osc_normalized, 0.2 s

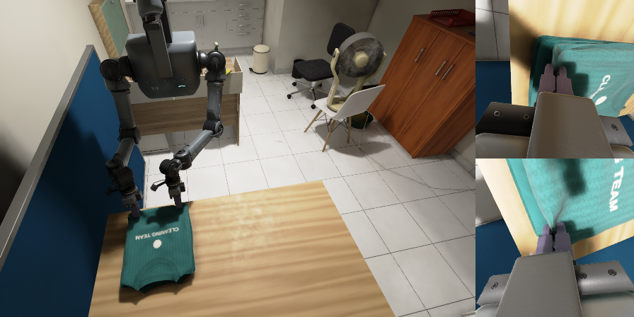R 594 -214 856, 35 2 -94, 94 6 35, 8. L 580 -17 856, 34 2 -94, 94 5 34, 7. Base. Camera 1195 156 1838, -66 12 -75, 17 98 1

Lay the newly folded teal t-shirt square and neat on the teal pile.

[-0.003, -0.002, 0.007, -0.007, 0.107, 0.001, 0.85, -0.004, -0.002, 0.004, -0.015, 0.105, -0.002, 0.89, 0.000, 0.000, 0.000]
